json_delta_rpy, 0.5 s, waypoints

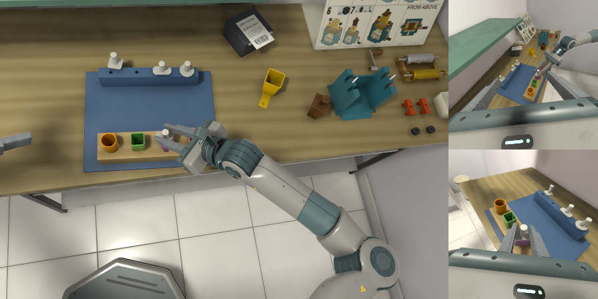R 615 -10 962, 26 74 -62, 94 -34 -1, 33. L 491 230 1219, 64 -57 -51, -65 -76 4, 128. Base. Camera 318 -108 1773, 34 -7 -94, 22 -96 16

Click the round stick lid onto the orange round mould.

{"right": {"position": {"x": 6.2, "y": -5.0, "z": 34.6}, "rotation": {"roll": -0.1, "pitch": 0.1, "yaw": -0.7}}, "left": {"position": {"x": 0.2, "y": 0.0, "z": -0.3}, "rotation": {"roll": 0.0, "pitch": 0.1, "yaw": 0.0}}}
